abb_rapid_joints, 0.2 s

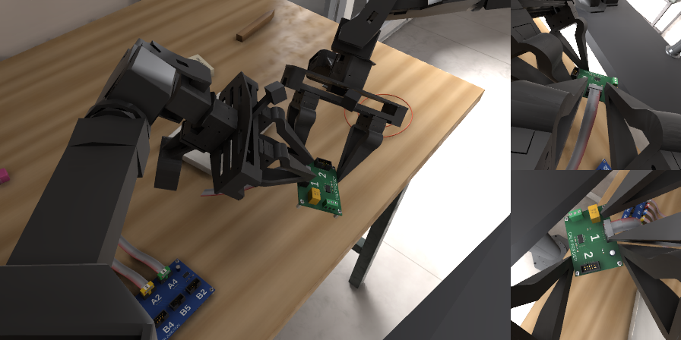R joints 47 31 70 40 66 70, 351 15 138, -25 60 -76, 63 70 35, 54. L joints 37 28 75 52 83 80, 346 50 165, -49 -61 -62, -78 62 1, 22. Camera 136 309 530, 49 -44 -75, -64 -77 3
T_ROB_R: MoveAbsJ [46.8,30.6,70.0,40.2,66.2,69.5], vmax, fine, tool0;
T_ROB_R: g_MoveTo 53.9;
T_ROB_L: MoveAbsJ [37.3,28.1,74.6,52.5,83.5,79.6], vmax, fine, tool0;
T_ROB_L: g_MoveTo 22.2;

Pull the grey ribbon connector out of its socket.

T_ROB_R: g_MoveTo 43.9;
T_ROB_L: MoveAbsJ [37.4,28.4,74.6,52.5,83.5,79.5], vmax, fine, tool0;
